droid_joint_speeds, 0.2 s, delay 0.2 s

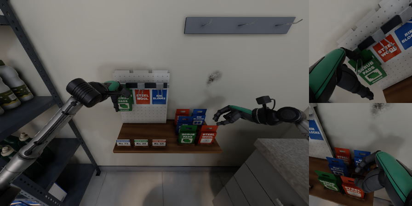R joints 22 57 1 103 82 -58 24, 560 -305 167, 9 63 -77, 100 -6 7, 13, tips 15 33 124, 24 61 125, 7 61 126, -10 40 66, -22 39 59. L joints 53 37 -30 119 18 -80 40, 609 168 261, 46 0 -89, -89 1 -46, 96, tips 15 9 124, 24 -102 126, 7 -102 125, -10 -40 66, -21 -39 60. Torso joints 198. Base. Head 0 22. Camera 175 0 515, 84 0 -54, 0 -100 0

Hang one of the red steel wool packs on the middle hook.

[-0.21, -0.11, 0.02, -0.05, -0.07, 0.20, -0.15, 0.80, 0.000, -0.011, 0.000, -0.002, 0.010, 0.000, -0.002, 0.010, -0.002, 0.000, 0.000, 0.000, 0.000, 0.000, 0.000, 0.04, 0.00, 0.02, -0.10, 0.10, 0.10, -0.10, 0.00, 0.000, 0.000, 0.000, 0.000, 0.000, 0.000, 0.000, 0.000, 0.000, 0.000, 0.000, 0.000, 0.000, 0.000, 0.000, 0.000, 0.000, 0.000, 0.00, 0.00, 0.00]
